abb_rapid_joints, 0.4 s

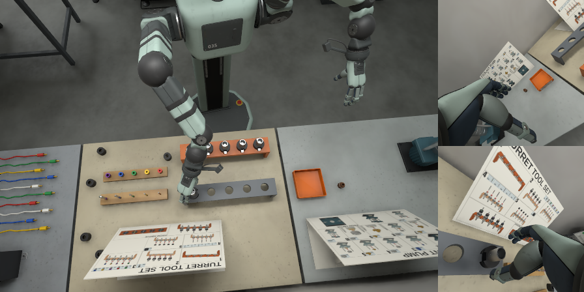R joints 119 6 24 85 47 -1 25, 607 -230 154, 0 1 -100, 76 -65 -1, 66, tips 12 0 104, 20 79 106, 5 79 105, -8 34 55. L joints 156 -14 -59 124 -56 -11 -15, 429 345 354, 0 0 -100, -100 0 0, 81, tips 13 10 103, 18 -89 104, 3 -89 105, -11 -90 102. Torso joints 760. Base. Camera 785 -162 1087, -33 7 -94, 23 97 0
T_ROB_R: MoveAbsJ [119.4,6.4,24.3,84.7,46.9,-0.8,24.9], vmax, fine, tool0;
T_ROB_R: g_MoveTo 65.9;
T_ROB_R: Set_thumb [12.4,0.2,104.3];
T_ROB_R: Set_index [19.6,78.7,105.6];
T_ROB_R: Set_middle [5.0,78.6,105.4];
T_ROB_R: Set_ring [-8.2,33.6,55.2];
T_ROB_L: MoveAbsJ [155.7,-14.4,-59.0,123.9,-56.1,-10.9,-15.1], vmax, fine, tool0;
T_ROB_L: g_MoveTo 80.6;
T_ROB_L: Set_thumb [12.6,10.3,103.3];
T_ROB_L: Set_index [17.7,-89.0,104.3];
T_ROB_L: Set_middle [3.4,-89.5,105.3];
T_ROB_L: Set_ring [-10.5,-90.1,102.1];
Set_torso [759.7];
Set_base [0.0,0.0,0.0];

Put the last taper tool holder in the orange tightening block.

T_ROB_R: MoveAbsJ [113.0,5.3,23.1,81.9,45.0,2.7,26.1], vmax, fine, tool0;
T_ROB_R: g_MoveTo 39.7;
T_ROB_R: Set_thumb [12.5,15.2,104.4];
T_ROB_R: Set_index [19.5,66.2,105.6];
T_ROB_R: Set_middle [5.0,64.1,105.4];
T_ROB_R: Set_ring [-8.2,33.8,54.9];
Set_base [0.0,-0.2,0.0];
